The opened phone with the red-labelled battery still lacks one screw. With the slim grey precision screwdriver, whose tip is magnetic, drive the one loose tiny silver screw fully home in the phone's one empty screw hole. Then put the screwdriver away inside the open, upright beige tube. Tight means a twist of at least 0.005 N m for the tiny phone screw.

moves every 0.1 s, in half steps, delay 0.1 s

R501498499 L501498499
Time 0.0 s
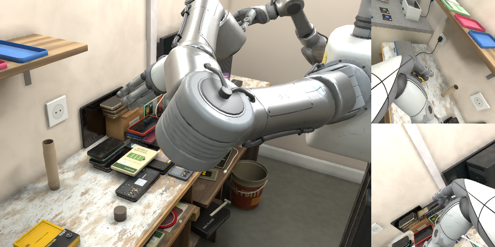C528 R544570568428552454452512587104t509490633i525612635m507613635r489613631e645596609 L477578445450555566561468573103t509510633i525388635m507387635r489387631e509553348

Ri499500500m500498500
Ri497500500m499479498r500489501
Ri494500500m498453484r499455493
Ri493500499m500442458r499437468
Rm501458454r500446443
Rm502482467r501475449
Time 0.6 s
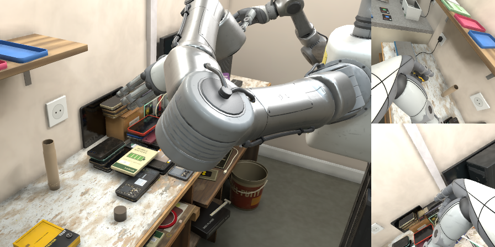C528 R544569568428552454452512587075t509490633i517612634m506551598r488548600e645596609 L477578445450556566560468573103t509510633i525388635m507387635r489387631e509553348

Rr501495476
Rm500499493r501499493
Rm500500495r501501497
hold
hold
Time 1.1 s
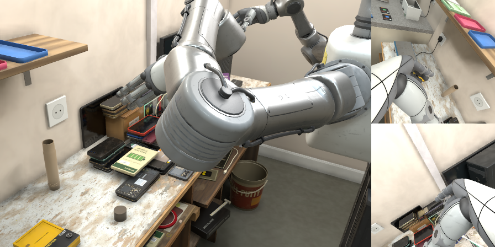C528 R544570568428552454452512587074t509490633i517612634m507547581r490544571e645596609 L477578445450556566560468573103t509510633i525388635m507387635r489387631e509553348

R500508497504498499500t500504501i499492502
R496520493507496496500t501507501i499489502
R486540488514494492500t502510500i500487501
R481558485520490487500t502510500i500489500
R475574479526488484500t501510500i500490496
R473584476530486483500t502510497i500490493e472506502
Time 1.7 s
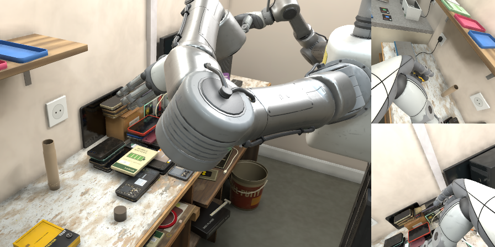C528 R541580566435562456448505585053t511502634i516596635m507547580r490544571e644596609 L477578445450556566560468573103t509510633i525388635m507387635r489387631e509553348

R471588475532484481500t502510493i500490490e462510500
R470588476530484480500t502510490i500491491e455512498
R470586476532484481500t503510491i501491495e451514497
R471588475532486481500t502510494i501490498e445520494
R471590475532486481500t501509498i501490500e441528489
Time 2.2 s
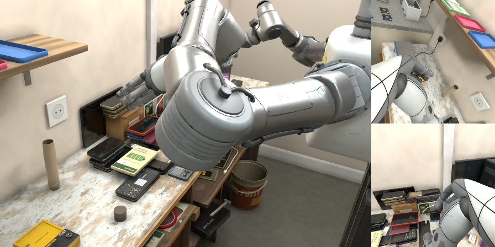C528 R533604560453583469436492577029t514519623i517579624m507547580r490544571e632600609 L477578445450556566560468573103t509510633i525388635m507387635r489387631e509553348

R471590475532486481500i501490500
R471588475532484481500t501504500i501495500
R470588473530484480500t501504500i501496500
R470590473530486480500t501505500i500498500
R471590475532486481500t501504500e439536472
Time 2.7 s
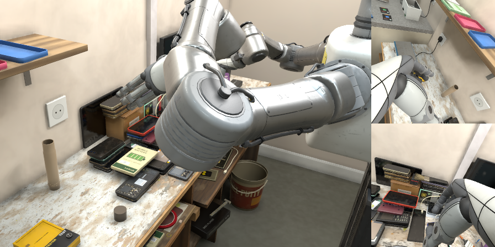C528 R525629554472595489424485564015t516527622i518569624m507547580r490544571e616607605 L477578445450556566560468573103t509510633i525388635m507387635r489387631e509553348

R471588475528486483500t501505500e446536471
R474586475522486482500t500503499i500496499e453534470
R477578478513488485500t501511497i502488495m500500497r499500498e464530473
R479574481506488486500t500502500i500501500m500501500r499500500e474528475
R481568482498490486500i499504501m500500501
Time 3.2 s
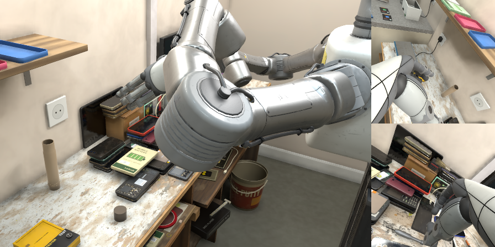C528 R518652549488599506415486551002t517536621i519561621m507547579r489544570e605615598 L477578445450556566560468573103t509510633i525388635m507387635r489387631e509553348

R482564484493492487500
R485558484492494488500
R488550487493494490500
R492534491495496494500
R496520496497496497500
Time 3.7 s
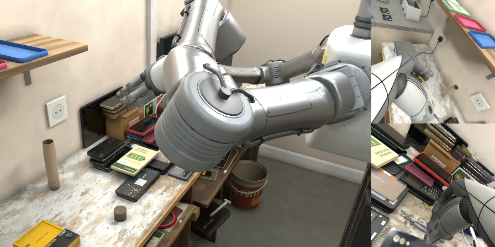C528 R514668545499600501411498545007t517534622i518568623m507547580r489544571e602619594 L477578445450556566560468573103t509510633i525388635m507387635r489387631e509553348

R500508497499498499500
hold
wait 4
R503498500
hold
hold
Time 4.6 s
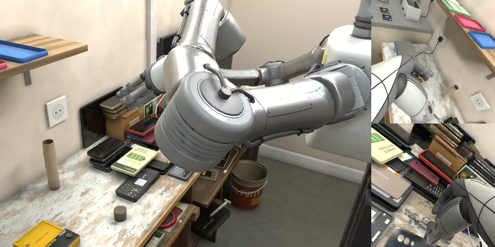C528 R514669544500600500410500544007t517534622i518568623m507547580r489544571e602620593 L477578445450555566560468573103t509510633i525388635m507387635r489387631e509553348

R503506500
R504516499
R506524497e507518490
R504528499
R503526500
R503522500
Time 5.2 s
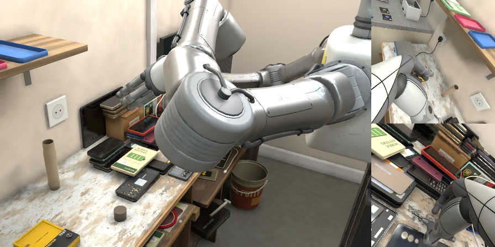C528 R514675544500600500410500544007t517534622i518568623m507547580r489544571e603623592 L477578445450555566560468573103t509510633i525388635m507387635r489387631e509553348

R501516499
R503514500
R503510500
R503506500
hold
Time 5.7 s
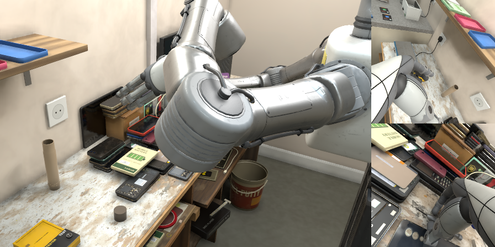C528 R514679544500600500410500544007t517534622i518568623m507547580r489544571e604624591 L477578445450555566560468573103t509510633i525388635m507387635r489387631e509553348

Ri500500501
Rt500499500
hold
R501502499t500501500i500499501
Rt501504500i501496500
R501502499499500499500
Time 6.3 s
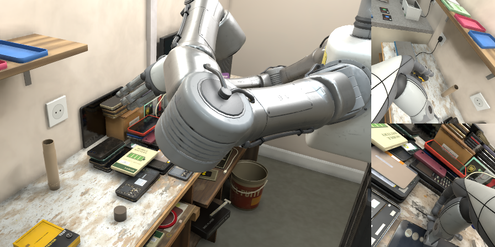C528 R514679544499600500410499544006t517535622i519566623m507547580r489544571e604624591 L477578445450555566560468573103t509510633i525388635m507387635r489387631e509553348

Rt501504500i500496500
Rt501504500i500496501
Rt500501500i499501501
Rt500502499i500498499m500500499r500500499
Rt500504498i500496498m500500497r500500497
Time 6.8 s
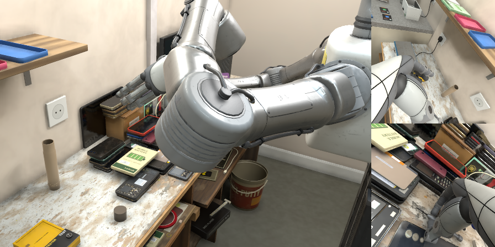C528 R514679544500600500410500544001t518538622i519564623m507547580r489544571e604624591 L477578445450555566560468573103t509510633i525388635m507387635r489387631e509553348

Ri501496498m500500496
Rt500504499i501496499r500500497
Rt500504499m500500497r500500497
Rt500504499m500500497
Rt500504499r500501498
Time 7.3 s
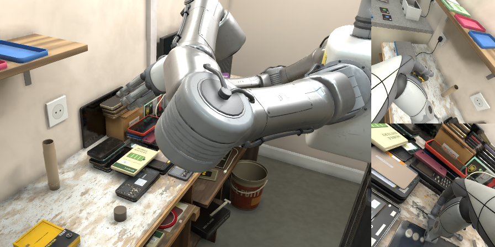C528 R514679544500600500410500544000t518539622i519563623m507547575r489544566e604624591 L477578445450555566560468573103t509510633i525388635m507387635r489387631e509553348

Lt500498501i500502501m500502500r500502500
R503498500t500503499m500501499r500501499 Lt501495501i500505501m500505500r500505500
R503496500 L504500502t501492500i500508500m500508500r500508500
R503490500 L505502509502494496500t502491500i500508499m500510500r500510500
R503484500 L509504519502484493500t502490500i500506499m500511500r500511500
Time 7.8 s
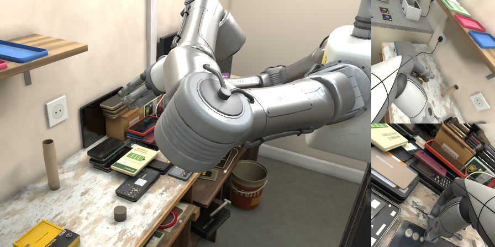C528 R514678544500600500410500544000t518539622i519562623m507548573r489545565e604624591 L477579445449556566559467574088t510501634i525398636m506396635r489395631e507554349

R501474501t500504499i500496498 L514510539503470486500t502490500i500506499m500511500r500511500e419518600
R501466501t500505499m500500499r500500499 L521516557506460480500t502489500i500508500m500511500r500511500e417474631
R501460501503498500500t500506499i501495498m500500498r500500498 L526518569506452478500t502489500i500510500m500511500r500511500e431428643
R503456500506496500500t500507498i501494498m500500497r500501497 L529518569505446476500t502489500i500510500m500511500r500511500e451410641
R504456496511492500500t500507497i501493497m500500497 L529518569505442473500t502490500i500510500m500511500r500511500e465426642
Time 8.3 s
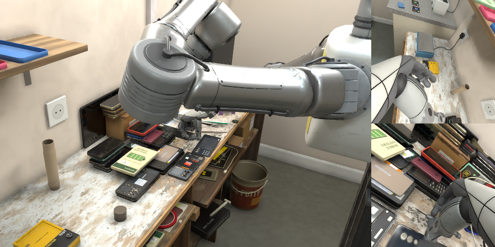C528 R514670544500600502410499543000t518540622i519562623m507548571r489545563e601620593 L481583458438562548523455587057t513485634i525410635m506413635r489413631e490544381

R503462492518488499500t500507497m500501497r500501498 L526518572505440470500t501491500i500511500m500511500r500511500e474452634
R499468487525482501500t500508497 L523522574507440469500t501491500i500511500m500511500r500511500e484464621
R498472486530478500500t500508498i501493497 L523524574510440469500t501492500i500511500m500505500r500505500e495468606
R501474486533476500500t500508498r500500499 L523524574511440471500t500498500i500505500m500504500r500504500e504466595
R503476486533476500500t500507497 L523522574511440471500t500498500i500504500e508468582
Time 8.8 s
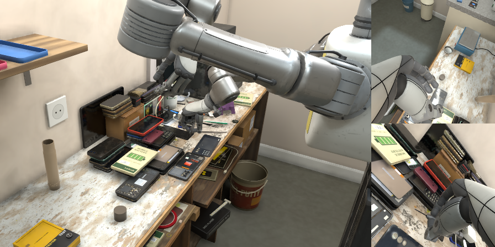C528 R514662542498597524404491527000t518540623i519562623m507549568r489546561e594614593 L487590476438577517463452580030t515473634i525426635m506426635r489426631e487533412

R502476485533476500500t500507497 L521522573511440471500t500498500e513470575
R501476483533476500500t500507497e446444501 L521522573511440471500t501482495i499511497m500505498e509486568
R501476486533476500500t500507497e430410505 L519524573511442471500t500499500i500501500m500501500e501518559
R501476486533476500500t500507497e422392499 L517526571512442469500t500502501m500499500e493544551
R502478487533476500500t500507497e421392486 L516526570512440469500
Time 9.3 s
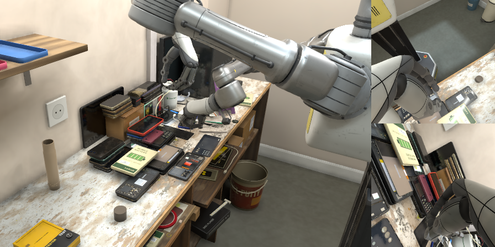C528 R514656540489586550401486502000t518540622i519562623m507549568r489546560e579597593 L493596494457590494417464542022t516468633i524430635m506429635r489427631e489532430

R502476487533476500500t500507497e423396473 L517524569511440471500
R503478486533476500500t500507497e426402465 L517526569511440471500
R503478486533478500500t499507497e427406453 L519526570512440472500
R503478486533478500500t499507497e431410444 L517526569512440472500e490572515
R502478487533478500500t499507497e433414437 L517526566512440472500
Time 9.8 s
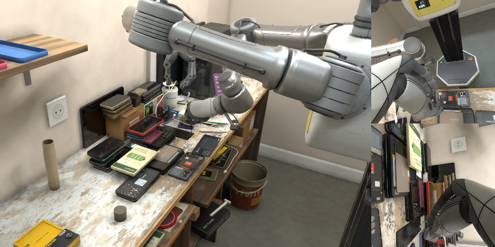C528 R513650538475568569403489476000t518540622i519562623m507549568r489546560e560572583 L499603513488598485402486489026t515471634i525428635m506428635r489427631e487546438

R503478489533476500500t499507497e440420430 L517528566512440469500
R503476489533478500500t499507497e446428424 L516526564512440472500
R503478489533478500500t499507497e452436422 L516526559511442474500
R503480489534478498500t499507497e454438412 L516524553511448476500
R505478490534478498500t499507497e461444411 L513516540511460482500
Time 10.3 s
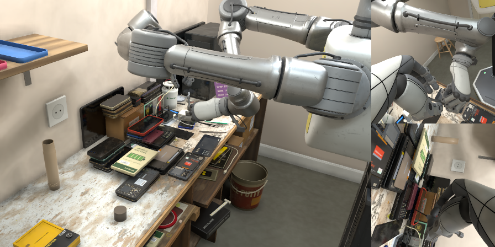C528 R513644536459545579411499454000t518540622i519561623m507549568r489546560e546553563 L504610530518598493420511441026t515471634i525428635m506428635r489427631e485560437

R505478490533478500500t499507497e466450411 L508510526508474488500
R505482490530478500500t499507497e472458411 L505504512506486495500
R504482493527480500500t499507497e479468416
R503486494520486501500t499507497e487478441
R503490497514492501500t499507497e492488459
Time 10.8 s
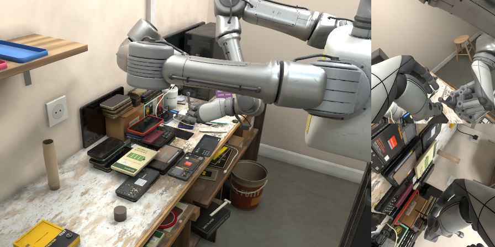C528 R513638534444525579421512440000t518540622i519561623m507549568r489546560e539543541 L505611533524597499429517432026t515471634i525428635m506428635r489427631e485564435

Rt499507497
Rt499507497
R503498500500500500500t499507497
Rt499507497
Rt499507497
Rt499507497
Rt499507497
Rt499507497i502492496 L504498499
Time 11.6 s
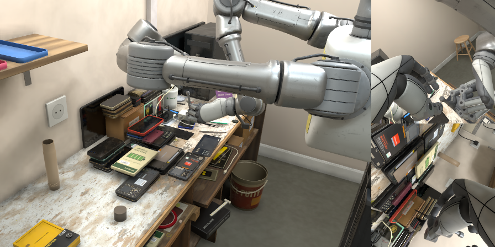C528 R513638534443523579422514439000t518540622i519561623m507549568r489546560e538543538 L505611533524597499428517432026t515471634i525428635m506428635r489427631e485564435

Rt499507497
Rt499508497
Rt499508498i501493497
Rt499507498
Rt499507497 L504500499501500499500
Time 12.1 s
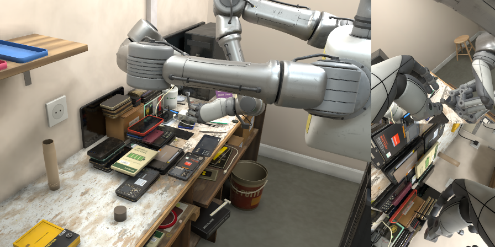C528 R513638534443523579422514439000t518540622i520561623m507549568r489546560e538543539 L506611533524597499428517432026t515471634i525428635m506428635r489427631e485564435

Rt499507497 L503504497503500497500
Rt499507497 L502512496507498496500
Rt499507497 L504522496509498495500
Rt499507497 L507532496507498496500
Rt499507497 L511538498
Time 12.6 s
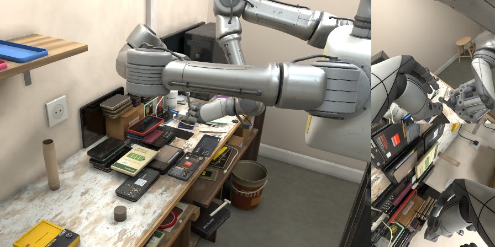C528 R513638534443523579422514439000t518540622i520561623m507549568r489546560e538543539 L506614533527596504430523433026t515471634i525428635m506428635r489427631e484569432

Rt499507497 L514540501
Rt499507497i501493496 L515540502
Rt499507497 L514538503
Rt499507497 L513536502
Rt499507497 L513530502
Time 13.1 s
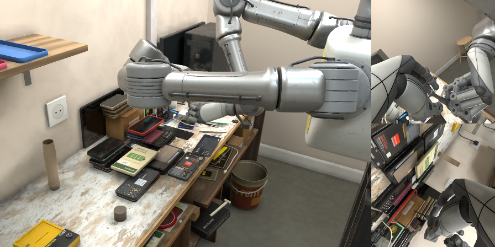C528 R513638534443523579422514439000t518540622i520561623m507549568r489546560e538543539 L509625533527596505430523432026t515471634i525428635m506428635r489427631e485575432

Rt499507498 L511522500500500500500
Rt499508498 L508516500
Rt499508498 L506510500
Rt499507497 L503504500
Rt499507497 L503500500
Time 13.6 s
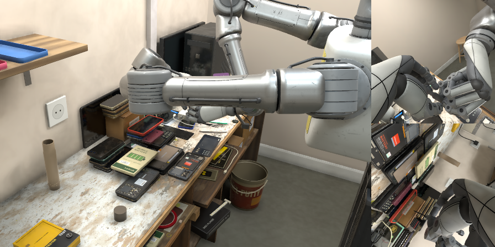C528 R513638534443523579422514439000t518540623i520561623m507549568r489546560e538543539 L510630533527596505430523432026t515471634i525428635m506428635r489427631e485578433

Rt499507497
Rt499507497
Rt499507497
Rt499507497 Lt500497500i500503500m500502500r500503500
Rt499507497 Lt501495500i500505500m500504500r500505500
Rt499507497 Lt501495500i500505500m500504500r500505500
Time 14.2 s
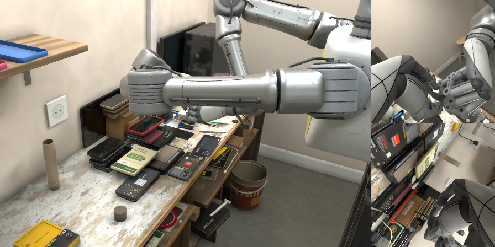C528 R513638534443523579422514439000t518540622i520561623m507549568r489546560e538543539 L510630533527596505430523432022t515468634i525431636m506429635r489430631e485578433

Rt499507498 Lt501496500i500505500m500505500r500505500
Rt499507498 Lt501496500i500505500m500505500r500505500
Rt499507498 Lt501496500i500505500m500505500r500505500
Rt499507497 Lt501496500i500506500m500505500r500505500
Rt499507497 Lt501496500i500506500m500505500r500505500
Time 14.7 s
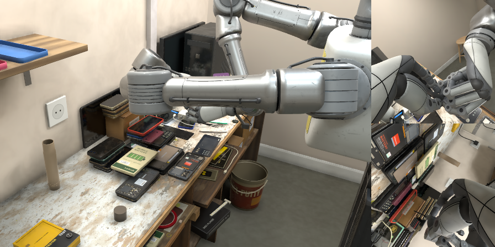C528 R513638534443523579422514439000t518540622i520561623m507549568r489546560e538543539 L510630533527596505430523432008t516462634i525438636m506437635r489438631e485578433

Rt499507497 Lt500498500i500501499m500505500r500505500
Rt499507497 Lt500501500i500500499m500505500r500505500
Rt499507498 Lt501493498i499506498m500501499r500505500
Rt499507498 Lt502485495i498511497m500502498
Rt499507498 Lt502482494i498512497m500502498
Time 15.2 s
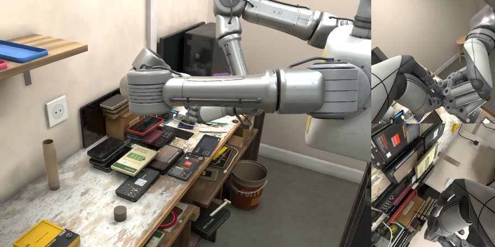C528 R513638534443523579422514439000t518540622i520561623m507549568r489546560e538543539 L510630533527596505430523432004t517461634i525440636m506440635r489445632e485578433

Rt499507497 Lt502484494i498511496m500503498
Rt499507497 Lt501484494m500504498
Rt499507497 Lt501484494i498512495
Rt499507497 Lt501484494
Rt499507497 Lt503485495r500495500
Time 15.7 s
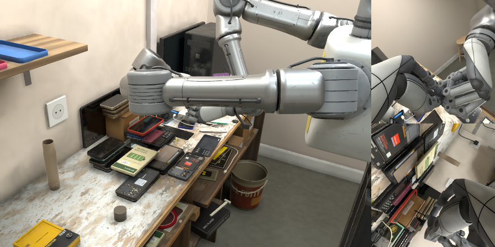C528 R513638534443523579422514439000t518540622i520561623m507549568r489546560e538543539 L510630533527596505430523432002t517459634i526440636m506441634r489446631e485578433

Rt499507498 Lm500502499
Rt499507498 Lm500501500
Rt499507498 Lr500496500
Rt499507497 Lr500496500
Rt499507497 Lr500496500
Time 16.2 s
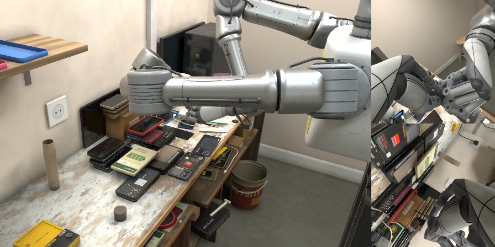C528 R513638534443523579422514439000t518540622i520561623m507549568r489546560e538543539 L510630533527596505430523432002t517459634i526440636m506442634r489439631e485578433

Rt499507497 Lm500501500r500496499
Rt499507498
Rt499507498
Rt499507498
Rt499507497
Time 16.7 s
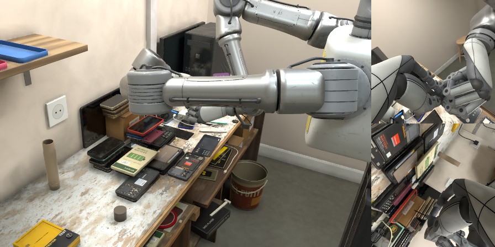C528 R513638534443523579422514439000t518540622i520561623m507549568r489546560e538543539 L510630533527596505430523432002t517459634i526440636m506442635r489435630e485578433

Rt499507497
Rt499507498
Rt499504499i500495498
Rt500501500i500499500
Rt500499500i500501500
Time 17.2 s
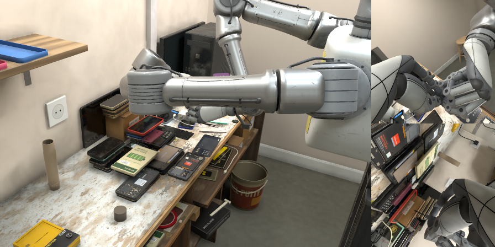C528 R513638534443523579422514439000t518540622i519562624m507549568r489546560e538543539 L510630533527596505430523432001t517458634i526441636m506441635r489435630e485578433

hold
Rt500499500i500501500
Rt500498500i500501500
Rt499495500i500504500
Rt499492500i499508500m500499505r500498504
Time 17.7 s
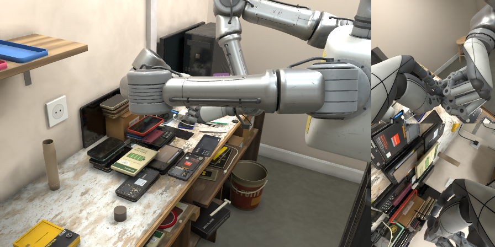C528 R513638534443523579422514439003t517537622i519564624m507549568r489546560e538543539 L510630533527596505430523432001t517458634i526441636m507440635r489435630e485578433

Ri499506500m500498508r500499506
Ri499504500m500498508r500499506
Rm500500506r500499506
Rm500501504r501499505
hold
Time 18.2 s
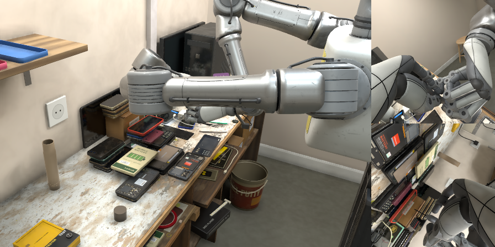C528 R513638534443523579422514439012t516531622i518571624m507547578r489544569e538543539 L510630533527596505430523432001t517458634i526441636m507440635r489435630e485578433

Rm500500502r500500502
R503498497
R509496492 L501498499
R516494482 L499500499
R524490470 L494500497
R531488466499502501500 L490500498
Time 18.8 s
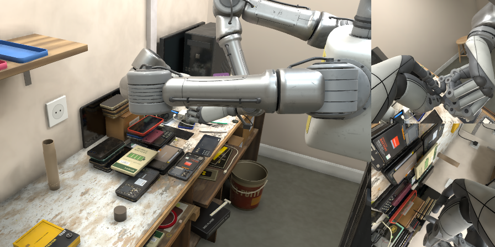C528 R515637532443523579422514439012t516531622i518571624m507547580r489544571e538543536 L510631533527596505430523432001t517458634i526441636m507440635r489435630e485578433

R536488472493506501500 L487500498
R537492490484512501500 L489502500
R536496515475518499500e509496539 L492502500
R535498541465526500500e513474540
R535500558459530500500e517456533 L501500501
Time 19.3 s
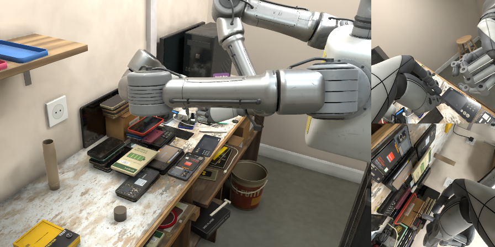C528 R524636529451534580416506446012t516531622i518571624m507547580r489544571e539543539 L507631533528596505430524432001t517458634i526441636m507440635r489435630e485579433

R533500565453534500500e527450546 L507502502500502503500
R533502568453536500500 L514510501498504507500
R531502569453536500500 L523516504500506511500
R527506573452534498500e578472640 L529524508498508515500
R517506571452532498500e598472644 L534528510498510518500
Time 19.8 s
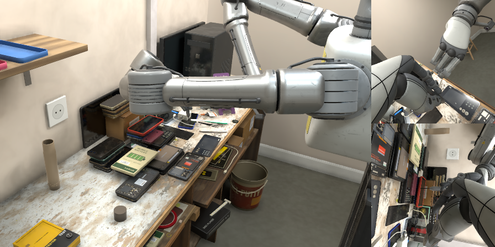C528 R532638546474566571404489475012t516531622i518571624m507547580r489544571e550533562 L509634533522597504427519435001t517458634i526441636m507440635r489435630e485578435

R509508571452532501500 L536530510498512518500
R499508569452532501500 L537530507498512518500
R496510569452532501500e623488609 L535532506499510517500
R495512568450532502500e642514614 L534532507499510517500
R495512571450532502500e646532604 L534530513498508513500
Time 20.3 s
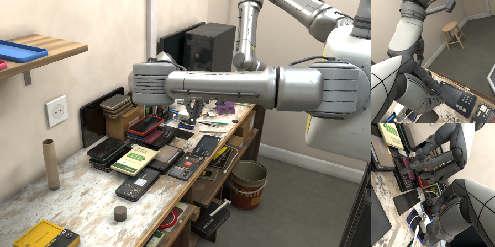C528 R534642563491591541401486510012t516531622i518571624m507547580r489544571e581530593 L517643536506600501419506442001t517458634i526441636m507440635r489435630e487576442

R493514572453528503500e630530578 L536530518500504508500
R495518568457520504500e607528553 L533532521501502504500
R495526559464508506500e592540543 L530534518
R495534551477492508500e579554538 L523530516
R496542545488478511500e564564531 L519528515500500500500
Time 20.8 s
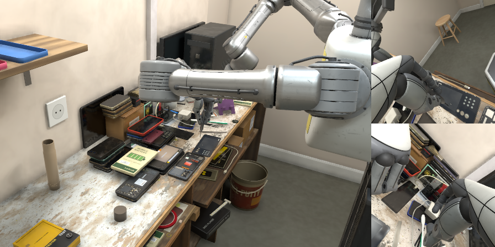C528 R532648580493600506405491531012t516531622i518571624m507547580r489544571e610539608 L525652541501600500417501445001t517458634i526441636m507440635r489435630e490579449

R497546538498470513500e553562525 L514524512
R500542530501468513500e538556517 L507518504
R501530518503476509500e528542512 L503510500
R498516507503484506500e515528508 L501506499
R500506500e503514503
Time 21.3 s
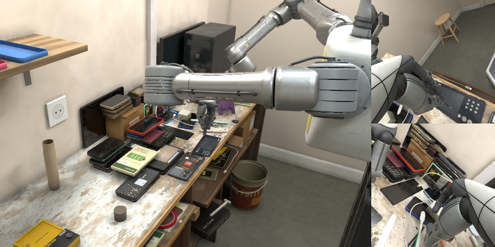C528 R532658588484599501402484510012t516531622i518571624m507547580r489544571e620550613 L528657544501600500417501445001t517458634i526441636m507440635r489435630e492583452

Re494506500
hold
hold
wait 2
R500498494 L500498494
R499498493
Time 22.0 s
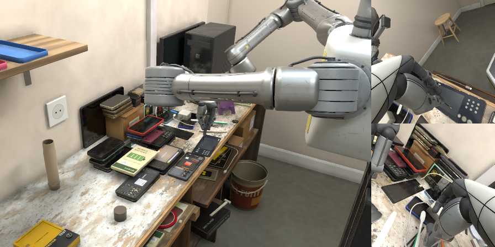C528 R531658588483599501402483508012t516531622i518571624m507547580r489544571e620551613 L528658544501600500417501445001t517458634i526441636m507440635r489435630e492583452

L499498496
hold
hold
L506504503
L507512507
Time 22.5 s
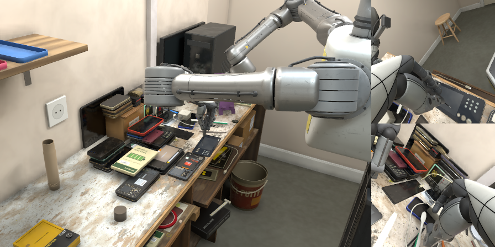C528 R531659588483599501402483508012t516531622i518571624m507547580r489544571e620551613 L527658543501600500417501445001t517458634i526441636m507440635r489435630e492583452

L504512504
L501510501
L500506497
L502504496
hold
